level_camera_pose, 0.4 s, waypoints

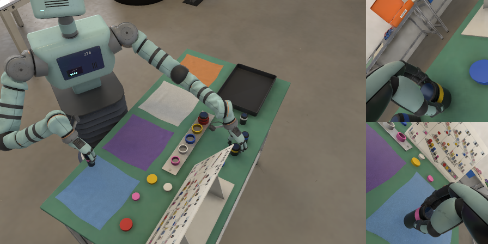R -393 1007 669, 0 100 0, 82 0 -57, 22, tips 12 21 104, 17 56 105, 3 56 104. L 235 1062 758, 0 100 0, -77 0 64, 39, tips 13 -12 105, 18 -64 106, 4 -63 106. Base. Camera 1103, 0 76 65, 100 0 0
R402752417500600500582500443022t500500500i500500500m500500500 L559766440500600500423500564039t500500500i500500500m500500500 B500500500

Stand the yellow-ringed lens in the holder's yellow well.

R402752417500600500583500444008t503526490i499480492m500492497 L559766440500600500424500565021t501480496i499514497m500507498
